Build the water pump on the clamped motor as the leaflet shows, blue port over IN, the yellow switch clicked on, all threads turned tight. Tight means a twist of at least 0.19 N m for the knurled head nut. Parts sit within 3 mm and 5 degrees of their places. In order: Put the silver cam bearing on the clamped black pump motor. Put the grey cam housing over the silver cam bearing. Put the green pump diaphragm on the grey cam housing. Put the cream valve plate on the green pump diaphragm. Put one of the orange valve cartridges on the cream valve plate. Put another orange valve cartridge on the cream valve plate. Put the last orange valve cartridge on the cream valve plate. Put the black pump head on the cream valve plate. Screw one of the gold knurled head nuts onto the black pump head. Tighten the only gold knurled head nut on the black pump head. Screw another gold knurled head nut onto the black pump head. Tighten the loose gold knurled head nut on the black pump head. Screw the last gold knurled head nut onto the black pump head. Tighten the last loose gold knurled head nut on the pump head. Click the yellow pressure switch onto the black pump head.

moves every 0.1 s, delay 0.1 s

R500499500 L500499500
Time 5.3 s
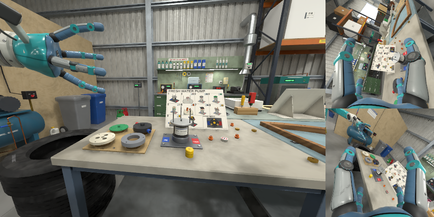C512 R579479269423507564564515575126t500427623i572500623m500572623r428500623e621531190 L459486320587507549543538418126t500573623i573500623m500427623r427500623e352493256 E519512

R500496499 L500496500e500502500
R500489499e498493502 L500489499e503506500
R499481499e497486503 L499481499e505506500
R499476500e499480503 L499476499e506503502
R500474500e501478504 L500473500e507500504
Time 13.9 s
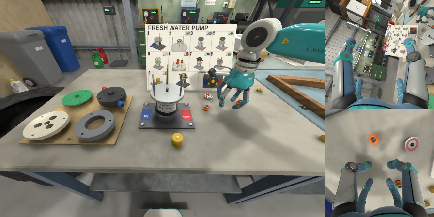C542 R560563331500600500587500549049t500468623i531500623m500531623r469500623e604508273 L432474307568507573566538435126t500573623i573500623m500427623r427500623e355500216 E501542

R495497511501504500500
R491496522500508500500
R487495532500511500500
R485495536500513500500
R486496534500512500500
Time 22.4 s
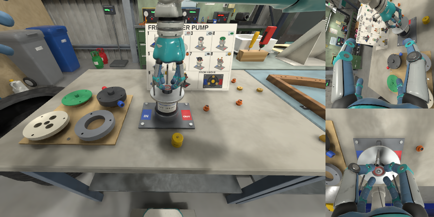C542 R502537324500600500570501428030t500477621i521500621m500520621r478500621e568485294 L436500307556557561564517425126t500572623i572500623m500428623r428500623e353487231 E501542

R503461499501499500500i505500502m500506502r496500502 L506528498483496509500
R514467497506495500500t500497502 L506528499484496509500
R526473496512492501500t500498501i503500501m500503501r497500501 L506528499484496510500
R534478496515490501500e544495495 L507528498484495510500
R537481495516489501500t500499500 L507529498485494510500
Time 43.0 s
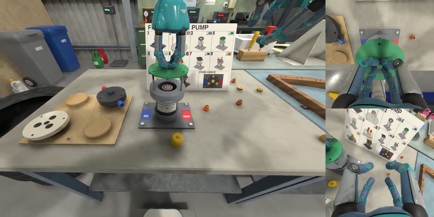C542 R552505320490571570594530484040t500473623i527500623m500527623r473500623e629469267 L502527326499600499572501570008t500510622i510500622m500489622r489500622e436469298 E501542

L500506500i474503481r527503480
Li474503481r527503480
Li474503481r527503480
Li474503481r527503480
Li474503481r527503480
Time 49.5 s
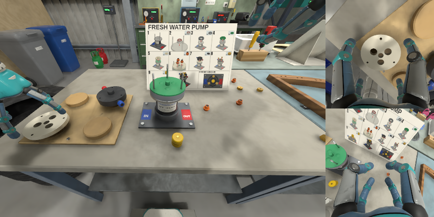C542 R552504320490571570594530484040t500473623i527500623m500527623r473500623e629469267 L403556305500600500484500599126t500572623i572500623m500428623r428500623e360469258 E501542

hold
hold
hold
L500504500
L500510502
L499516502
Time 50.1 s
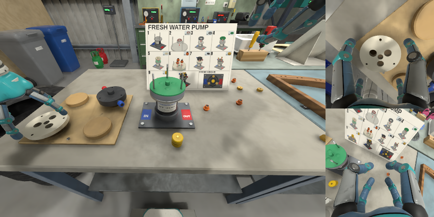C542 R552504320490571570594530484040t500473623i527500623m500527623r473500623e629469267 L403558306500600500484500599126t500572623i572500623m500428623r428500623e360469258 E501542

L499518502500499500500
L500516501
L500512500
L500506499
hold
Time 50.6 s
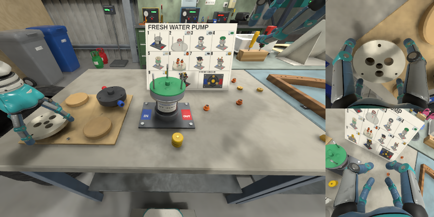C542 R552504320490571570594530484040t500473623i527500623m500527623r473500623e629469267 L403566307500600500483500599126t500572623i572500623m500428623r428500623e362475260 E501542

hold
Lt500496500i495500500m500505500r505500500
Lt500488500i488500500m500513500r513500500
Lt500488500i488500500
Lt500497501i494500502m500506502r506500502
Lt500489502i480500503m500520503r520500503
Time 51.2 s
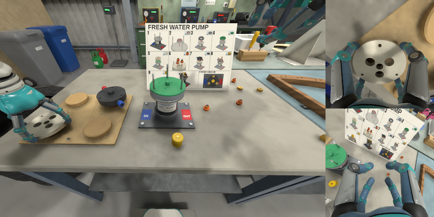C542 R552504320490571570594530484040t500473623i527500623m500527623r473500623e629469267 L403566307500600500484500599111t500562623i562500623m500438623r438500623e362475260 E501542

Lt500475501i461500499m500540499r539500499
Lt500467499i450500494m500549494r549500494
Lt500469499
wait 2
L500493499t500471499i454500494m500547494r546500494
L500486499t500472499i455500495m500545495r545500495
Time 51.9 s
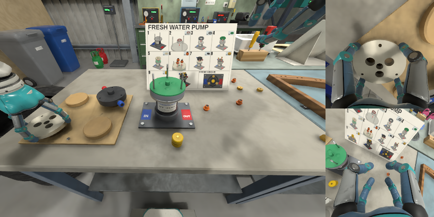C542 R552504320490571570594530484040t500473623i527500623m500527623r473500623e629469267 L403566307500600500483500599107t500560625i561500624m500440624r440500624e362475260 E501542

L500473500i456500496m500544496r544500496
L503463500500502500500t500473500i457500496m500543496r543500496
L516461503500505500500t500474500i458500496m500542496r542500496
L529465505500509501500t500475500i459500497m500541497r541500497
L538469507500511501500i460500497r540500497
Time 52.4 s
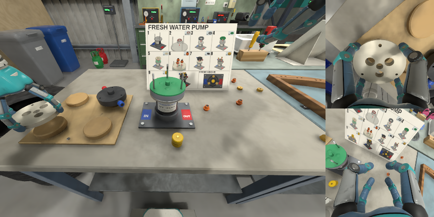C542 R552504320490571570594530484040t500473623i527500623m500527623r473500623e629469267 L408550308500600500489500599108t500560624i561500624m500439624r440500624e362467262 E501542

L543473507500513500500e519495527
L544475507500513500500t500476500m500540497r539500497
L544476507500513500500
L544477507500513500500
L544478508500513500500i461499498m500539498
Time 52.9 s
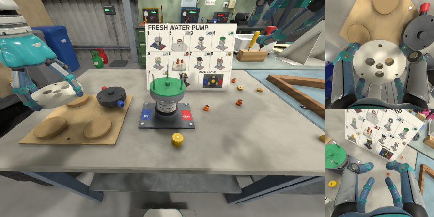C542 R552505320490571570594530484040t500473623i527500623m500527623r473500623e629469267 L431537312500600500513500599108t500560624i561500624m500439624r440500624e374466276 E501542

L545479508500513500500
L545479508500513500500r538499498
L546480507500513500500
L547482508500513499500
L547484508500513499500
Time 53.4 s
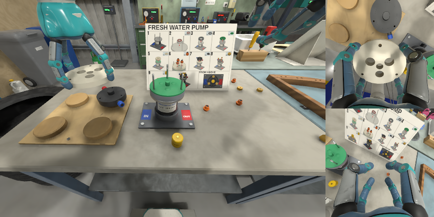C542 R552505320490571570594530484040t500473623i527500623m500527623r473500623e629469267 L457526317500600500537500593108t500560624i561500624m500439624r440500624e393464290 E501542

L547486508500513500500
L548489508501513500500
L549492509501513500500
L549495509500513500500
L548498508500512500500
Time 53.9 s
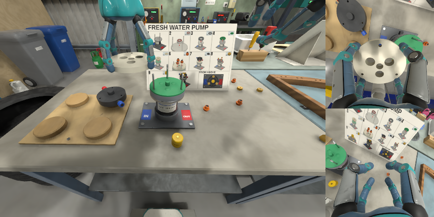C542 R552505320490571570594530484040t500473623i527500623m500527623r473500623e629469267 L481521322500600500557500582108t500560624i561500624m500439624r440500624e413463297 E501542

L542502507501511499500
L534505506501509499500
L520507504500505500500
L508508501500502500500
L502506499
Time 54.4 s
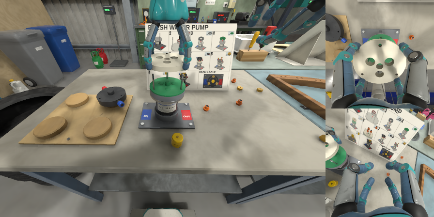C542 R552505320490571570594530484040t500473623i527500623m500527623r473500623e629469267 L501524326500600500571501570108t500560624i561500624m500439624r440500624e435466298 E501542

hold
hold
hold
hold
hold
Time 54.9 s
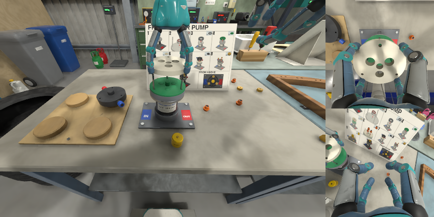C542 R552505320490571570594530484040t500473623i527500623m500527623r473500623e629469267 L502525326500600500571500570108t500560624i561500624m500439624r440500624e435466298 E501542

hold
L500501500
L500504501500499500500
L500506500i461499498r538499498
L500506500i461499498r538499498
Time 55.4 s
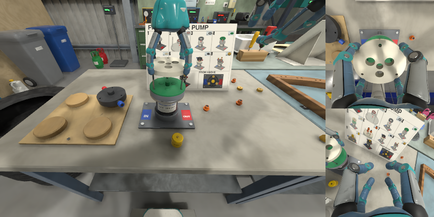C542 R552505320490571570594530484040t500473623i527500623m500527623r473500623e629469267 L502527326500600500571500571108t500560624i561500624m500439624r440500624e435467298 E501542

L500506499i461499498r538499498
L500506499i461499498r539499498
Li461499498r539499498
Li461499497r539499497
Li461499497m500540497r539499497
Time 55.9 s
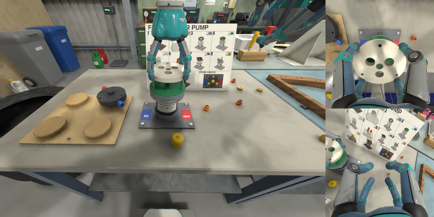C542 R552505320490571570594530484040t500473623i527500623m500527623r473500623e629469267 L501530326500600500571500571108t500560624i561500624m500439624r440500624e435469298 E501542

Li461499497r539499497
L501500500i461498497r539498497
L501505500i461498497r539498497
L500511500i461498498r539498498
L500517501i461498498m500539498r539498498
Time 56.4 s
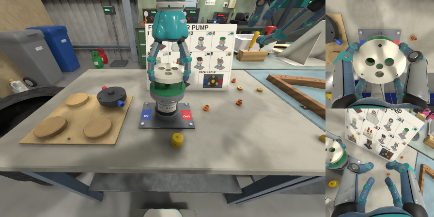C542 R552505320490571570594530484040t500473623i527500623m500527623r473500623e629469267 L502531326500600500571500571108t500560624i561500624m500439624r440500624e436469298 E501542

L500519501i461498498r539498498
L501515500i461498497r539498497
L501510500i461498497m500540497r539498497
L501504501i461498497r539498497
Li461498497r539498497
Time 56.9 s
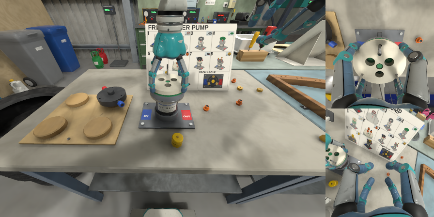C542 R552505320490571570594530484040t500473623i527500623m500527623r473500623e629469267 L502540326500600500571501571108t500560624i561500624m500439624r440500624e436474298 E501542

Li461498497r539498497
Li461498498r539498498
R500500500t500503500i497500500m500497500r503500500 Lt500483501i470498500m500530500r529498500
R499503501498500501500t500505498i492500498m500493498r507500498 Lt500494501i490499501m500510501r510499501
R498507503495502502500t500503500i497500500m500498500r503500500 L500499501t500501500i501500500m500499500r499500500
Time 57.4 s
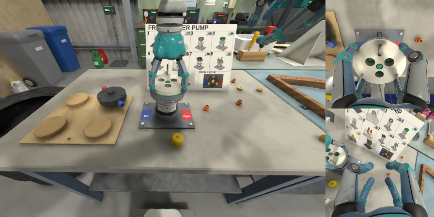C542 R552505320489571570594530484038t500474623i526500623m500525623r474500623e629470267 L502540326500600500571500571108t500560624i561500624m500439624r439500624e436474298 E501542

R496515506491504502500t500506498i492500497m500493497r508500497 Lt500502500i502500500m500498500r498500500
R493522508488506503500t500511496i485500494m500485494r515500494 Lt500503500i503500501m500497501r497500501
R492527509486507503500t500499501i502500501m500502501r498500501 Lt500504500i504500501m500497501r497500501
R492530508484508503500m500506503 L500497499i501500501
R492532508484509503500 L500492498t500504500i500500499r499500500
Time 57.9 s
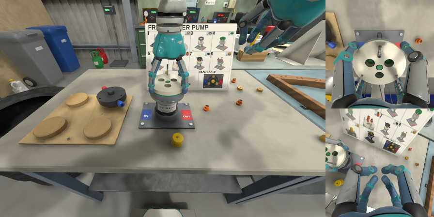C542 R549517324492584554590529468023t500481621i516500621m500517620r483500621e622476274 L502540326500600500571500571118t500565624i566500625m500433624r434500625e436474298 E501542

R493532508484510503500 L500486499t500503499i501500499m500500499r499500499
R493532508484510502500 L500476499
R493532507484510501500 L498467498i503500499m500499499r498500499
R493532506484510501500 L490466498503501500500r498500499
R494532506484510500500 L479470498506502501500
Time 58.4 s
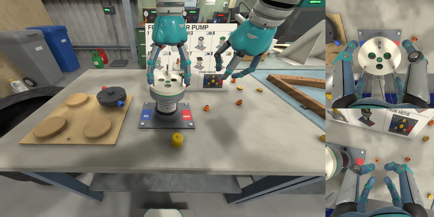C542 R545534328496595529582520446033t500477623i523500623m500523623r477500623e613484279 L501531326500600500571500571122t500568623i567500624m500433624r433500624e435469298 E501542

R494533506485510499500 L466476497510504501500
R494533506486509499500 L456480496513505501500
R495532504489507499500 L452483496513505502500
R498529502493505499500 L452484496513504502500
R500522500 L452485496513504502500
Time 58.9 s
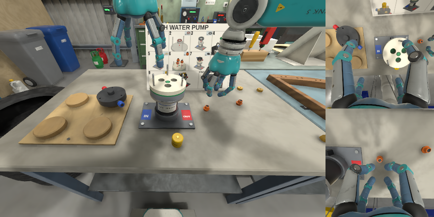C542 R542555331500600501571501429033t500477623i523500623m500523623r476500623e598494285 L480517326499598522576487563122t500568623i568500623m500433624r432500623e408457296 E501542

R500513499 L452487495513505503500
R500505499 L451488495513505503500e455485477
L451488496513504503500e455487473
L452488497513504503500
L451490497513504504500
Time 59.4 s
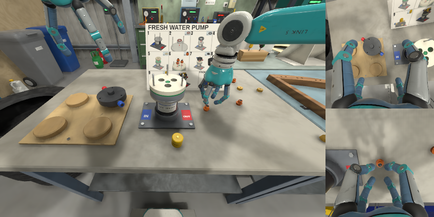C542 R542560331500600500570500428033t500477623i523500623m500523623r476500623e597495284 L452510324497589546582476551122t500568623i568500623m500433624r432500623e382451282 E501542

L450491496514504504500
L452493496513504503500
L456494497512503503500
L462495497510502504500
L474496498507502503500
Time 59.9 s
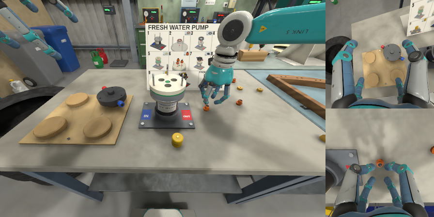C542 R542560331500600500570500428033t500477623i523500623m500523623r476500623e597495284 L429507324496576565587470540122t500568623i568500623m500433624r432500623e365450264 E501542

L485497498504501501500e490495482
L493498499502500501500
hold
L500499499500500500500
hold
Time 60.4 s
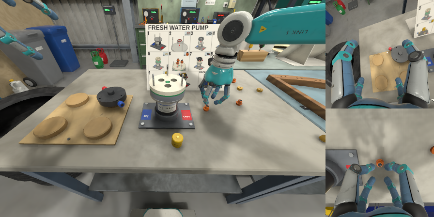C542 R542560331500600500570500428033t500477623i523500623m500523623r476500623e597495284 L420506323495571571589471536122t500568623i568500623m500433624r432500623e360449255 E501542

hold
R500504500
R500510500
R500515500
R501517500
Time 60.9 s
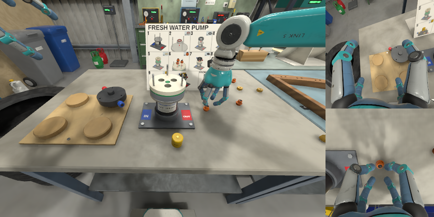C542 R542564331500600500570500428033t500477623i523500623m500523623r476500623e596497284 L420506323495571570588470536122t500568623i568500623m500433624r432500623e360449255 E501542

R501515500
R500511499
R500505499
R500501499
hold
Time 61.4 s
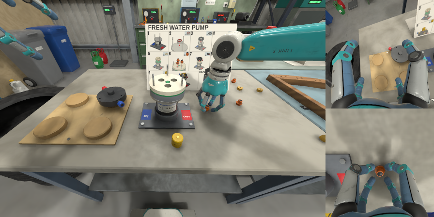C542 R542570331500600500570500428033t500477623i523500623m500523623r476500623e594500283 L420506323495571570588470536122t500568623i568500623m500433624r432500623e360449255 E501542

Rt500505500i496500500m500496500r504500500
Rt500512500i488500500m500489500r512500500
Rt500512500i488500500m500488500
Rt500506500i494500500m500492500r508500500
Rt500504500i495500500m500494500r506500500
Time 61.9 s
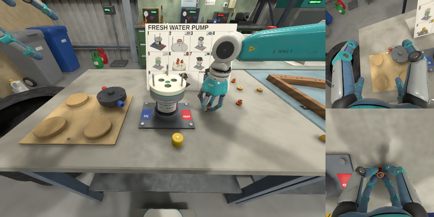C542 R542570331500600500570500428014t500487624i514500624m500514624r486500623e594500283 L420506323495571570588470536122t500568623i568500623m500433624r432500623e360449255 E501542

Rt500507496i490500495m500491495r509500495
Rt500513492i482500489m500482489r517500489
Rt500510494i486500491m500486491r513500492
Rt500508496i487500493m500488493r511500494
Rt500508495i486500492m500486492r513500493
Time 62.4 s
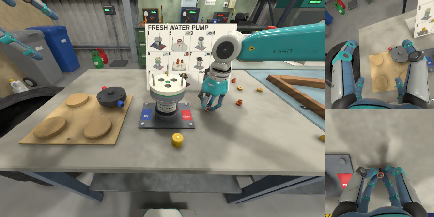C542 R542570331500600500570500428012t500489623i514500623m500514624r487500623e594500283 L420506323495571570588470536122t500568623i568500623m500433624r432500623e360449255 E501542

Rt500509495i485500492m500485492r514500492
R500497499i484500491m500485491
R500492500t500510494m500484490r515500491
R500485500t500511494i483500490m500483490
R499474499
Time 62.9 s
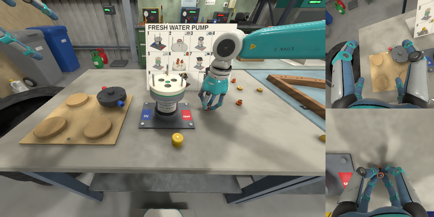C542 R542567331500600500570500428012t500489623i514500623m500514623r487500623e595498284 L420506323495571570588470536122t500568623i568500623m500433624r432500623e360449255 E501542

R497463498i482500490r516500490
R490456495
R483454490
R480453489
R480453489i482500489m500482489r517500490
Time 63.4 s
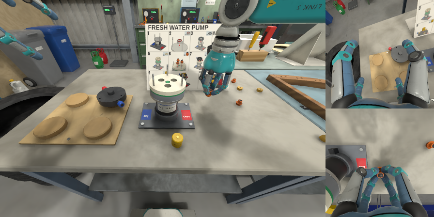C542 R537547328500600500570500429012t500489623i514500623m500514623r487500623e597491286 L420506323495571570588470536122t500568623i568500623m500433624r432500623e360449255 E501542

R479454489
R477455488
R472459488
R466465489
R459474489
